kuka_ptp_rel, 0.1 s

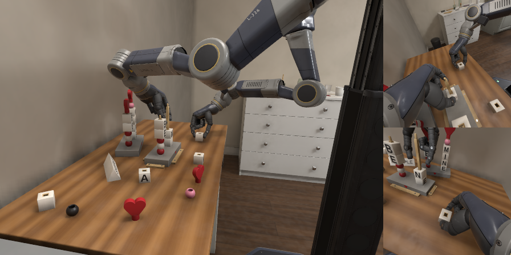R joints 55 -16 -27 98 34 -63 -33, 396 -176 29, 1 42 -91, 100 1 2, 14, tips 15 26 124, 16 66 125, 6 45 63, -10 43 56, -22 42 50. L joints -7 54 -27 34 64 -91 -62, 493 -39 122, -41 -1 -91, -1 100 0, 28, tips 14 -17 124, 15 -77 126, 6 -44 74, -10 -40 66, -22 -39 60. Torso joints 665. Base. Camera 262 718 321, 18 -94 -28, -98 -19 2

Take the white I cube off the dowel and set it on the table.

R: PTP_REL {A1 0.01, A2 -0.05, A3 0.21, A4 -0.29, A5 0.20, A6 0.15, A7 -0.42}
R: GRIP(0.0)
L: GRIP(28.8)
